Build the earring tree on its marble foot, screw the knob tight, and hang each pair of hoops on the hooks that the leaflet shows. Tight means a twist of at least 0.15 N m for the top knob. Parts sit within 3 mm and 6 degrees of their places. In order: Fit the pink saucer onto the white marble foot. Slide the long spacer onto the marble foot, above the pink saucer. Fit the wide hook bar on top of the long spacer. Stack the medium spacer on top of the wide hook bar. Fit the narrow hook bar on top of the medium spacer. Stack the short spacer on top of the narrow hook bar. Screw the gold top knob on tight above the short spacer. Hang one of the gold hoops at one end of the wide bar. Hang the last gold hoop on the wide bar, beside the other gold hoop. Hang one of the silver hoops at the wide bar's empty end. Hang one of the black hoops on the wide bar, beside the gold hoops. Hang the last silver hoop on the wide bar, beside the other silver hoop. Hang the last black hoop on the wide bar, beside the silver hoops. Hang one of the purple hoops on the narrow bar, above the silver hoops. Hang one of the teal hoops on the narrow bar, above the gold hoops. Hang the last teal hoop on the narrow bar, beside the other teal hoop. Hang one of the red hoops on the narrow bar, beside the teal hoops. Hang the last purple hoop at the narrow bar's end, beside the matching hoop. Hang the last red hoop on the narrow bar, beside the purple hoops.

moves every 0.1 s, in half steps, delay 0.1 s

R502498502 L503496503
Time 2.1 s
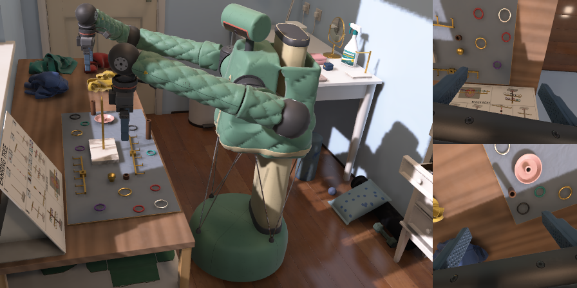C529 R382686738500600500514500401110e410684849 L449667563500600500513500401110e571648566

R502494502 L503492503
R502484502e498492491 L503484503e489480502
R502472502e498478491 L503472503e489468502
R503460503e498468491 L503460503e489456502
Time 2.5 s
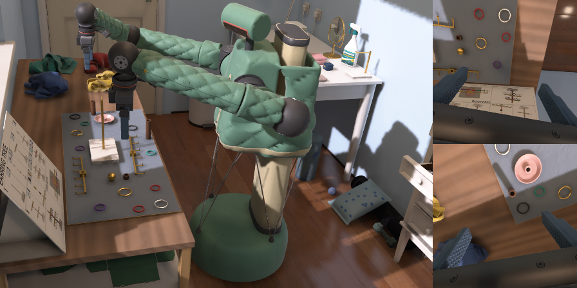C529 R381684738500600500513500401110e410683849 L449665563500600500513500401110e571647566

R503452503e496462489 L503450503e489448504
R502448502e496458489 L502446502e487444503
R502450502e496458489 L502450502e487446503
R502452500e498458491 L502452502e489448502
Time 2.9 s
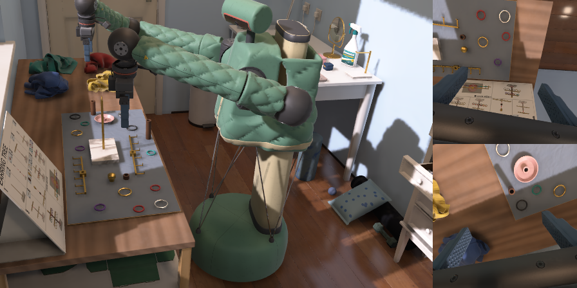C529 R382676738500600500513500401110e410674849 L449657563500600500513500401110e571638566

R502456500e498460491 L503456503e489450502
R503456503e498462491 L503456503e489450502
R503454503e498462491 L503452503e489448502
R502454502e498462491 L503452503e489448502
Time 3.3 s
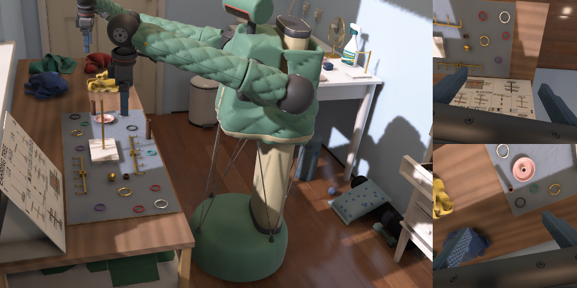C529 R382665738500600500513500401110e410665849 L449647563500600500513500401110e571628566

R502456502e498462491 L503454503e489450502
R502458502e498464491 L503456503e489452502
R502454502e498462491 L503454503e489448502
R503450503e498458491 L503452503e489446504
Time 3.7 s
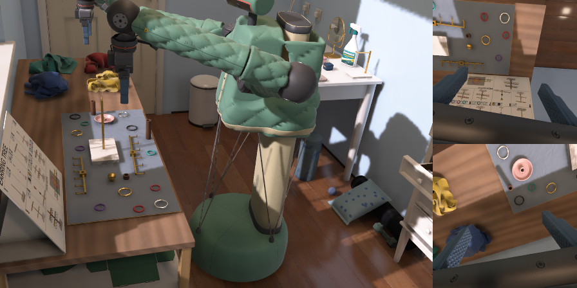C529 R382656738500600500513500401110e410656849 L449637563500600500513500401110e571620566

R503458503e498464491 L503458505e487452501
R502458502e496464491 L503456505e487450501
R502458502e496462491 L502456502e488450499
R503468503e497468493 L503466503e488458499
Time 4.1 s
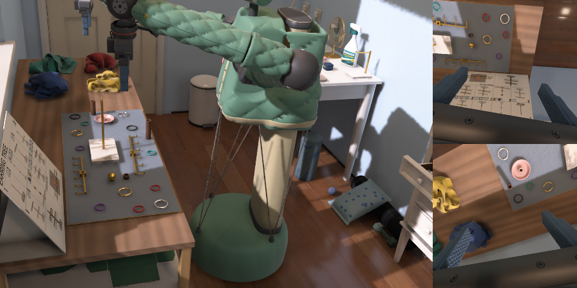C529 R382647738500600500513500401110e410647849 L449628563500600500513500401110e571610566

R503480503 L503480503e490472500
hold
hold
hold
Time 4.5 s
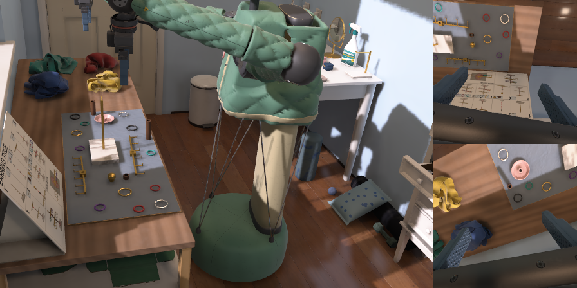C529 R382644738500600500513500401110e410642849 L449625563500600500513500401110e571606565

R502496502
hold
B499501501
B495507504
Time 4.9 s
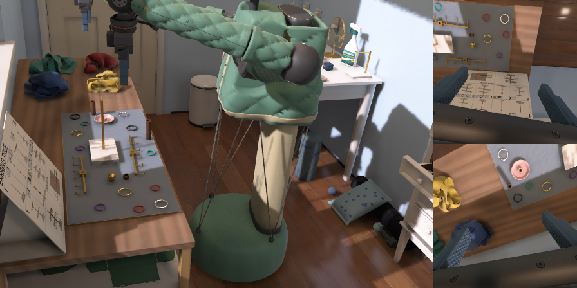C529 R382644738500600500513500401110e410642849 L449625563500600500513500401110e571606566

B489517509
B483526514
B477534519
B473540523
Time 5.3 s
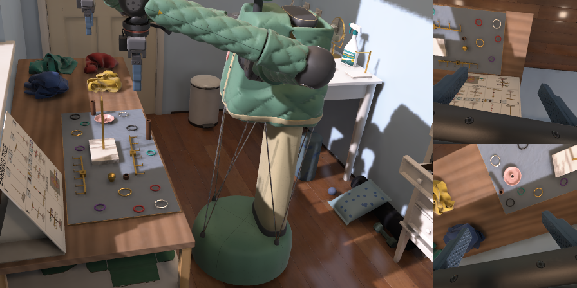C529 R389644725500600500517500401110e413641839 L461625553500600500517500401110e581607560

B471544525
B469545526
B470543525
B472541524
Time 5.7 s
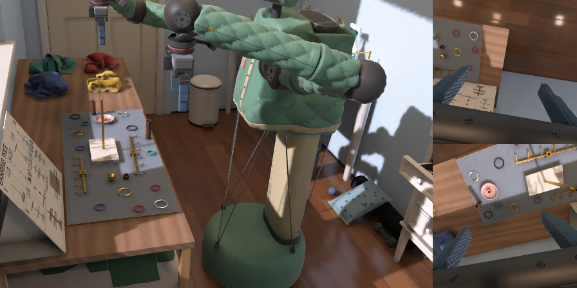C529 R407644695500600500524500403110e422641812 L492626528500600500524500403110e609607546

B477535520
B482528516
B488519511
hold
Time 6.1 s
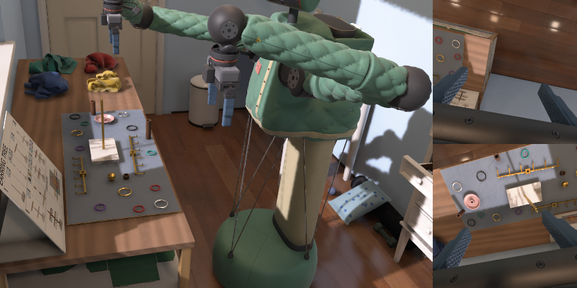C529 R421644676500600501529501404110e431642791 L514625514500600500529500404110e633605535

hold
hold
R503496503
hold
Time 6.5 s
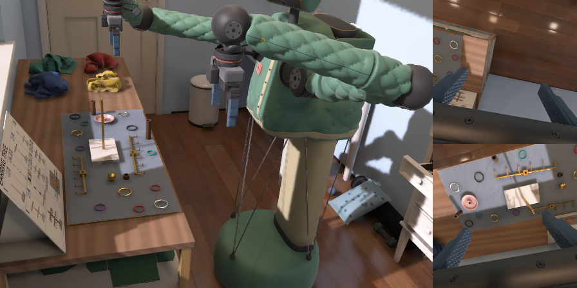C529 R421644674501600500529500404110e432642788 L516625513500600500529500404110e637605534

hold
hold
hold
hold
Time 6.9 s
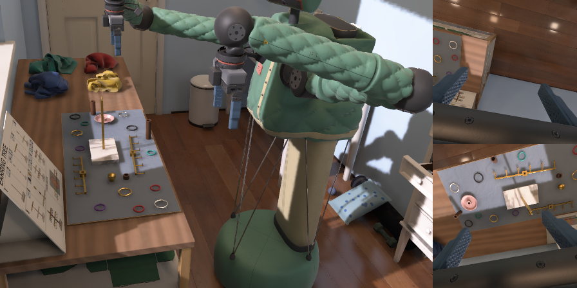C529 R423644673500600500530500404110e432642787 L518625511500600500530500404110e637606534

R501498504 L501496504
hold
L506500499
L508502500
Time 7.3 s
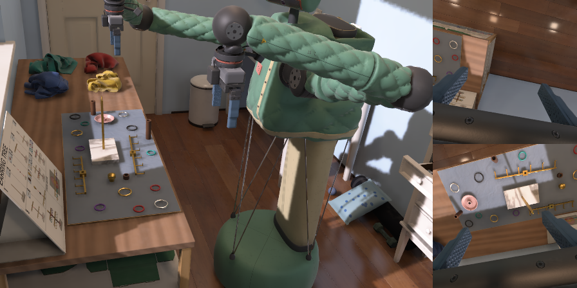C529 R422644673500600500529500404110e432642787 L517625512500600500529500404110e637606534

L508504502502498500500
L506504501e494494501
L506506499502496502500e496494501
L509508498e498498500
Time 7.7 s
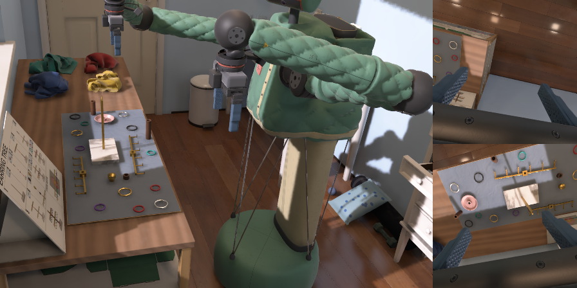C529 R422644673500600500529500404110e432642787 L518627511500600501530501405110e638608533

L511512498502496500500e495504497
L513512497502496500500e497504497
L511516496502496500500e498506498
L511518496502496502500e498506498
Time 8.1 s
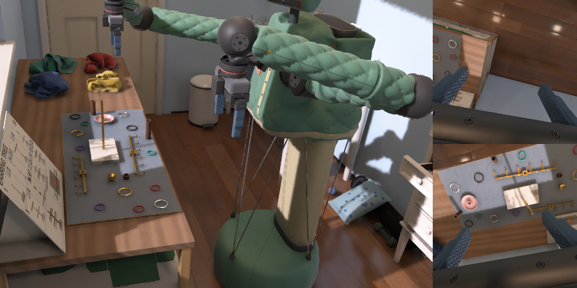C529 R422644673500600500529500404110e432642787 L520630510499600503533503406110e640610533

L511520498503496503500e500510498
L513522499504496501500e499514496
L513524499504496501500e499512496
L511526498504496501500e499512496
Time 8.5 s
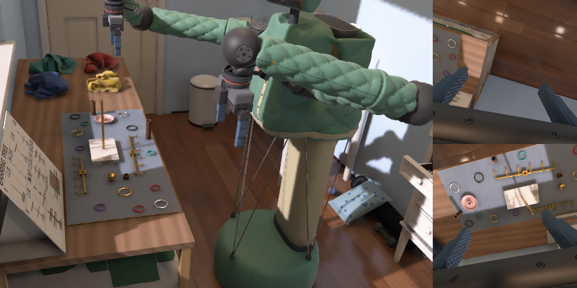C529 R422644673500600500529500404110e432642787 L521636508498600505536506407110e642615532

L509528498504494501500e499516496
L508532500504494501500e497522493
L508532502503496503500
L505532503503496503500
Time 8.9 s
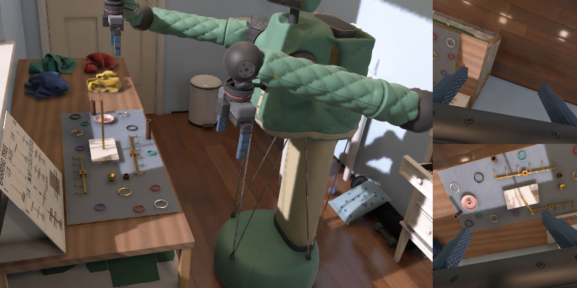C529 R422644673500600500529500404110e432642787 L522643507496600508539509409110e644619532

L503536505506496501500e492532490
L500536508506496501500e487542487
L498538510506496501500e489546487
L495538511506496501500e487548487
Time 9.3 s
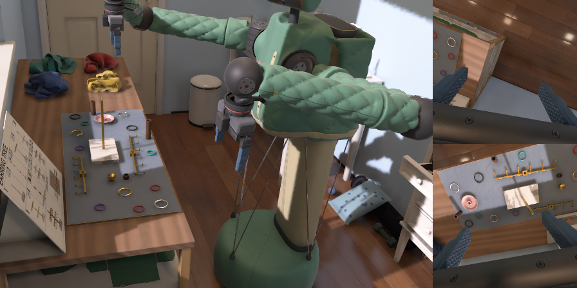C529 R422644673500600500529500404110e432642788 L522651508494599512542513410110e646624531

L493540513506498501500e481558483
L490540516506498501500e477560482
L485540519506498501500e471564481
L483540521504498501500e473560484
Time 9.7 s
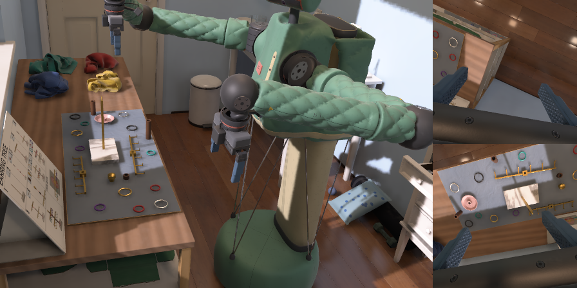C529 R422644673500600500529500404110e432642787 L520660510493598517544518412110e645630530

L478540524506500501500e469562483
L478538526506500501500e467556484
L473536529506500501500e465554484
L472536531504500501500e463554483
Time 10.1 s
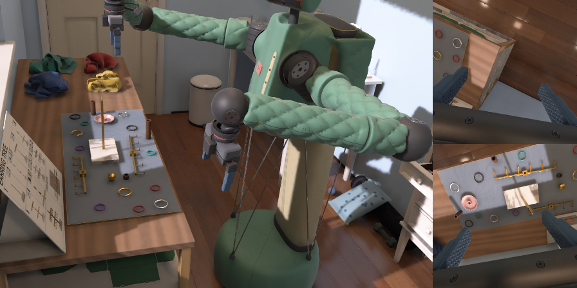C529 R422644673500600500529500404110e432642787 L515670515492598521544522413110e642638528

L470532534503500503500e461550483
L467532536504500501500
L466530539504502501500
L464528541504504501500
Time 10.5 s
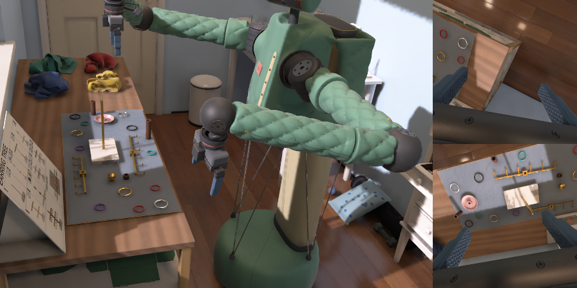C529 R422644673500600500529500404110e432642787 L508677522492597524544525414110e637646526

Re501504488 L463526543e451534489
Re500504490 L461524544502502500500e449528488
L461518544502504500500e447526488
L463516547502504500500e445526489
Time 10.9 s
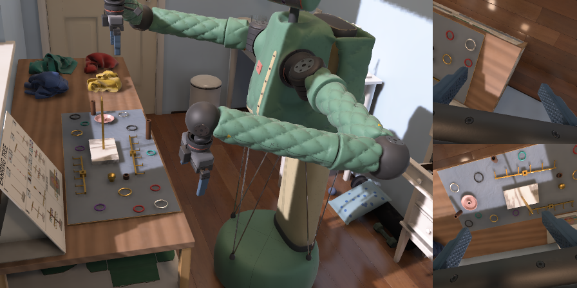C529 R422644673500600500529500404110e432641787 L499684530492596526542527413110e630651524

L462516549500504500500e445520489
L462512549500504500500e445514491
L462510549500504500500e445510491
L464508549500504500500e444506493
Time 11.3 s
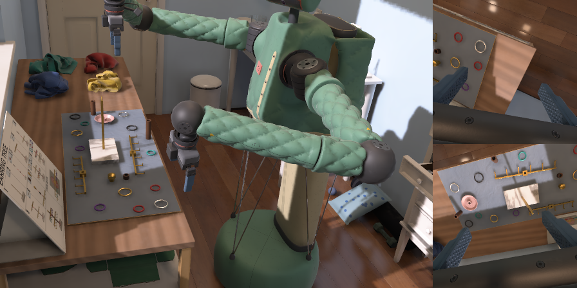C529 R422644673500600500529500404110e432642787 L491687540493596527539527412110e621654523

L464506549498504500500e446504494
L466504548498504500500e444498495
L468502548496504499500e446494496
L471502547496504499500e446490496
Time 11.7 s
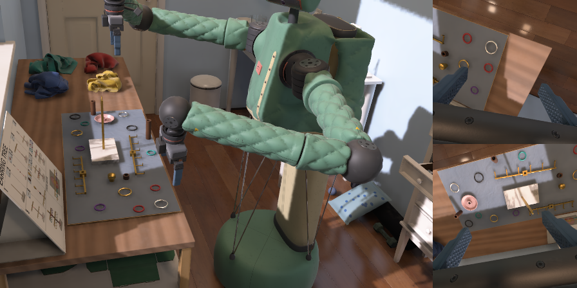C529 R422644673500600500529500404110e432642787 L484689549495596526537526411110e612654522

L472500543496504499500e449490497
L474498543496504501500e449488499
L476496544496504501500
Re499504487 L479496538494504499500e452480501
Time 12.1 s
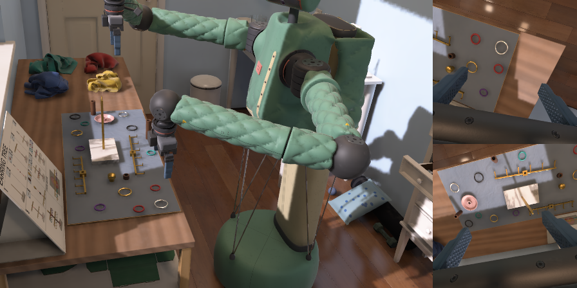C529 R422644673500600500529500404110e432642787 L477690559496597523534523409110e603651521

L481496537494504499500e454474502
L482492535494504499500e456474502
L482492533494502499500e454474504
L485494531494502499500e456476504
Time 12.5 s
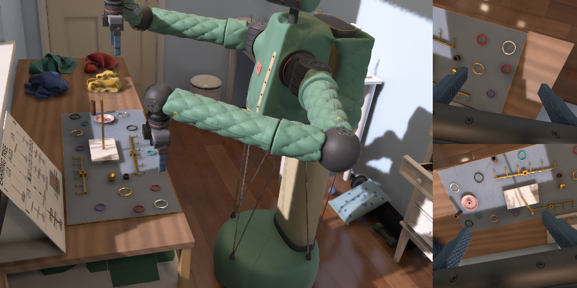C529 R422644673500600500529500404110e432642787 L472690566498598519532518407110e596646522

L487492528492502500500e462478504
L490492526492502500500e462474506
L492492525494502499500e464472506
L493492521494502499500e466472506
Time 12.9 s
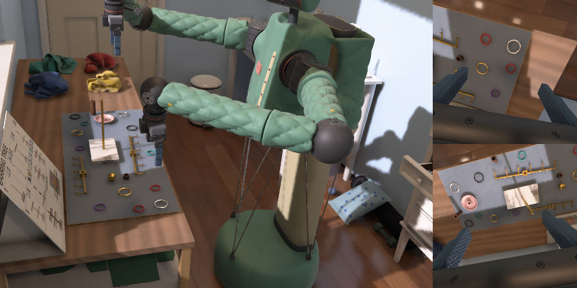C529 R422644673500600500529500404110e432641787 L469689571498599513531513406110e590640522

L492492519494502501500e470476505
L494492517494502501500e472476506
L496492516494500499500e470474507
L497492514494500499500e474474506
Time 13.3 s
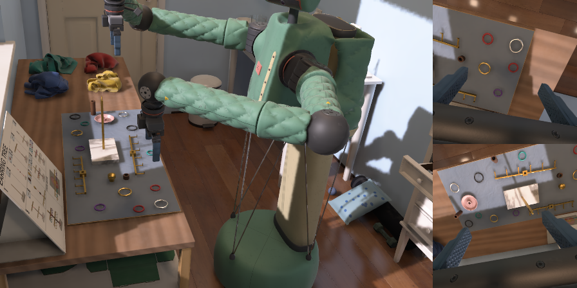C529 R422644673500600500529500404110e432642787 L468688575499600509530509405110e587635523

L497492514494500501500e472478508
L497492512494500501500e476480507
L500492510494500499500e476480507
L500492508496500499500e480482506
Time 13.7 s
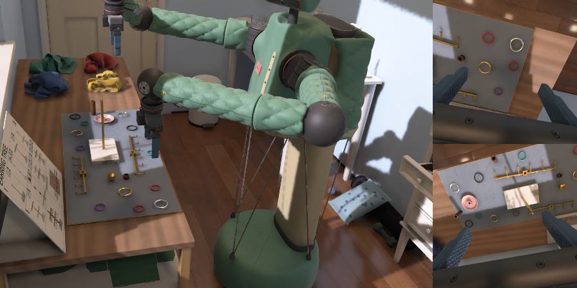C529 R422644673500600500529500404110e432642787 L467687577499600505530505405110e584630524

L501494506496500499500e480484506
L499494506e480486506
L501494506496500501500e480488506
L501492504e485488505
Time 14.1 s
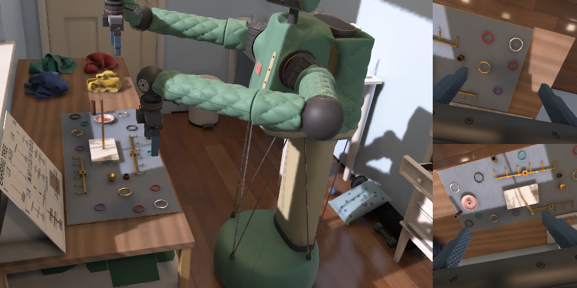C529 R422644673500600500529500404110e432642787 L466687578500600502530502405110e582626525

L501494504498500500500
hold
L501496504498500500500
hold
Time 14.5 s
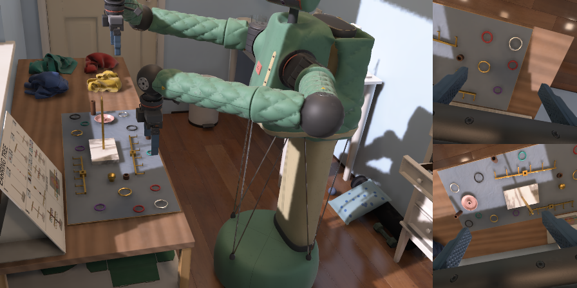C529 R422644673500600500529500404110e432641787 L466687578500600501530501405110e582624526

hold
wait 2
L502494502
L503492503
hold
